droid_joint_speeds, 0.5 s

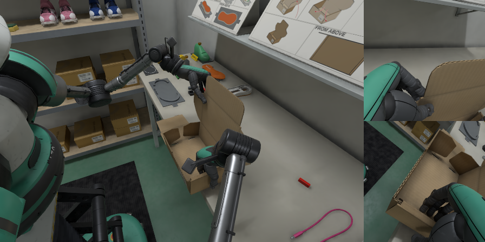R joints 62 38 -51 99 83 -86 -41, 479 -93 882, 0 -14 -99, -1 99 -14, 38, tips 15 22 124, 21 74 125, 4 76 125, -12 73 122, -27 75 109. L joints 47 38 -22 108 65 -68 52, 567 93 1024, -1 -74 -67, -100 2 0, 0, tips 15 -38 124, 20 -51 126, 4 -52 124, -12 -50 122, -28 -47 109. Torso joints 220. Base. Camera 305 -367 1371, 27 72 -64, 92 -38 -4

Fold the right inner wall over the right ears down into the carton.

[0.05, -0.01, -0.06, 0.00, -0.02, -0.01, 0.04, 0.63, 0.000, 0.000, 0.000, 0.002, -0.003, 0.000, 0.000, -0.006, 0.000, 0.000, 0.000, 0.000, 0.000, 0.000, 0.000, 0.00, 0.00, 0.00, 0.00, 0.00, 0.00, 0.00, 1.00, 0.000, 0.000, 0.000, 0.000, 0.000, 0.000, 0.000, 0.000, 0.000, 0.000, 0.000, 0.000, 0.000, 0.000, 0.000, -0.001, 0.000, 0.000, 0.000]
